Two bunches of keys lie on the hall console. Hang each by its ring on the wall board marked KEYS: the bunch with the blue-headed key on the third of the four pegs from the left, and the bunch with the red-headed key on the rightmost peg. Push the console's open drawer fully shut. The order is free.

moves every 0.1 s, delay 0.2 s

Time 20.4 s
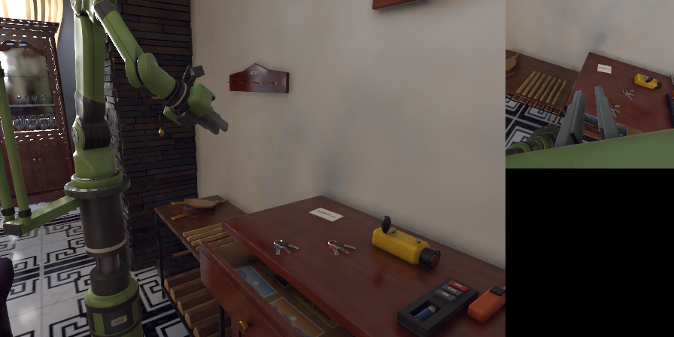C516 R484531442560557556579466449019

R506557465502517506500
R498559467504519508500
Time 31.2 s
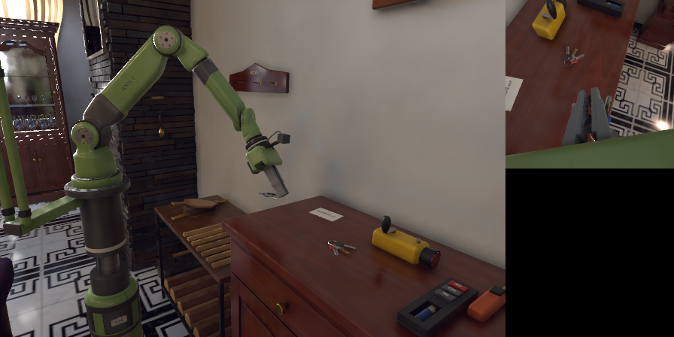C516 R521570438547578458463475411008

R494477543490468504500
R494478544490468503500
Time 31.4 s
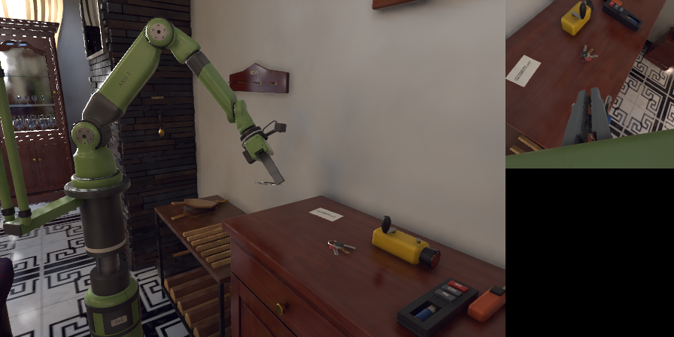C516 R520564447553577465486467407008

R494479545489467502500
R493480546489467501500
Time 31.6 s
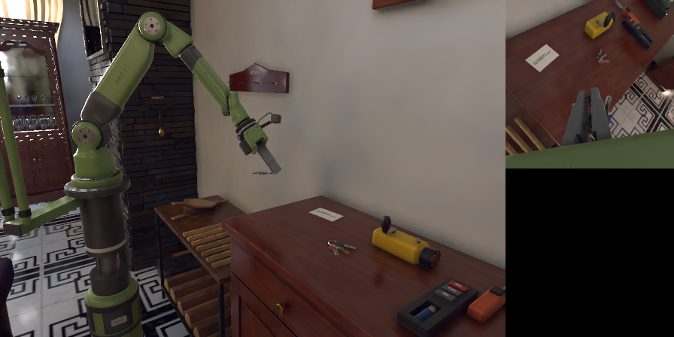C516 R518559456559576472509460409008

R493480548489467500500
R493480548489468499500
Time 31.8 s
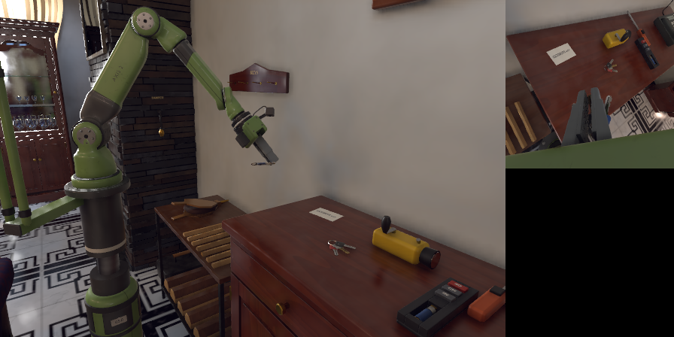C516 R517555466564575481530453417008

R492481548489468498500
R492482548489467497500
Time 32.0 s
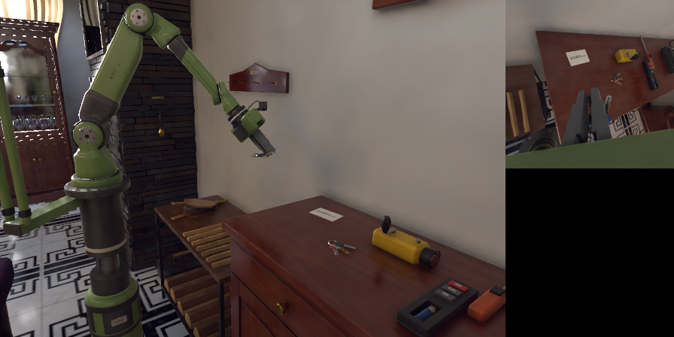C516 R516551476567573490548447430008

R492483548489468496500
R491483549489468495500
